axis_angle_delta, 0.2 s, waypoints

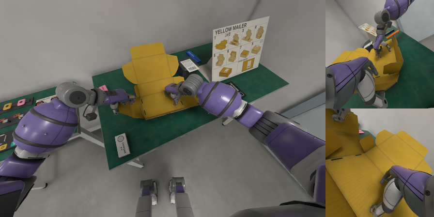R 520 -75 795, -1 0 -100, 84 54 -1, 45, tips 15 4 122, 15 85 123, 6 44 74, -10 40 66. L 432 151 867, 5 -6 -100, -59 81 -8, 28, tips 16 -17 107, 16 -76 107, 6 -43 74, -10 -40 66. Base. Head -4 59. Camera 145 -5 1317, 52 -4 -86, -7 -100 0

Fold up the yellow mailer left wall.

right position: -0.3 -0.2 -1.3; rotation: -0.55 0.84 0.00 2.4; gripper: 5.0; thumb: 0.0 0.0 0.0; index: 0.1 0.9 0.2; middle: 0.0 0.0 0.0
left position: 1.2 -4.3 2.9; rotation: 0.21 0.18 -0.96 2.6; gripper: 2.9; thumb: -0.1 0.2 -0.1; index: 0.0 -0.1 0.0; middle: 0.0 0.0 0.0; ring: 0.0 0.0 0.0
base: 0.0 0.0 0.0
